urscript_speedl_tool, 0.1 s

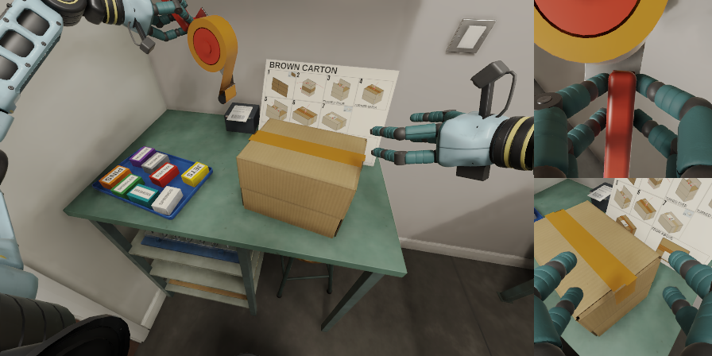R 230 219 320, -40 47 79, 89 0 45, 77, tips 18 -47 131, 19 47 131, -19 46 131, -19 -47 131. L -197 102 620, 66 24 71, -63 70 34, 15, tips 18 15 131, 19 -16 130, -19 -17 131, -19 13 130. Base. Head 18 46. Camera 514, 0 71 70, 100 0 0

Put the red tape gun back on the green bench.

speedl(in_tool([0.002, -0.001, 0.006, -0.01, -0.03, -0.01]), a=5) # right
rq_move(77) # right
set_thumb([0.000, 0.000, 0.000]) # right
set_index([0.000, 0.000, 0.000]) # right
set_middle([0.000, 0.000, 0.000]) # right
set_ring([0.000, 0.000, 0.000]) # right
speedl(in_tool([-0.003, 0.008, 0.002, 0.00, 0.00, 0.00]), a=5) # left
rq_move(255) # left
set_thumb([0.000, 0.000, 0.000]) # left
set_index([0.000, 0.000, 0.000]) # left
set_middle([0.000, 0.000, 0.000]) # left
set_ring([0.000, 0.000, 0.000]) # left
set_base([0.091, 0.267, -0.37])
set_head([0.00, 0.00])
